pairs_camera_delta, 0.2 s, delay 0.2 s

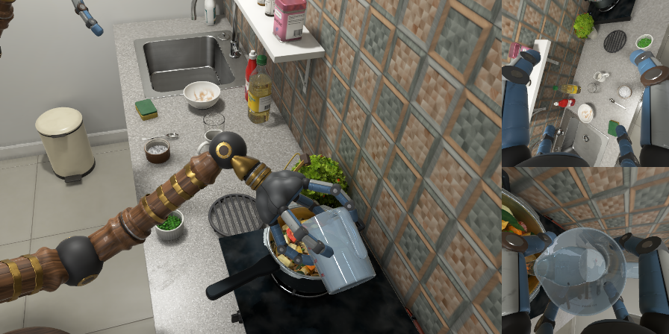R 163 147 890, 75 65 -10, -28 19 -94, 126, tips 0 -79 178, 67 3 179, 0 67 179, -64 2 179. L -368 -435 1162, 69 59 42, -26 74 -62, 195, tips 0 110 179, 110 0 179, 0 -110 179, -110 0 179. Camera 1876, 4 -72 -69

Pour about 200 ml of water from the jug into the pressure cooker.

R: position x=-1 y=-3 z=-1 rotation rx=-2.4 ry=+0.6 rz=-0.7 grip=-15 thumb thumb_x=+0 thumb_y=+24 thumb_z=-2 index index_x=-39 index_y=-3 index_z=-11 middle middle_x=-1 middle_y=-41 middle_z=-12 ring ring_x=+38 ring_y=+8 ring_z=-12 | L: position x=+0 y=+0 z=+0 rotation rx=+0.1 ry=+0.0 rz=+0.0
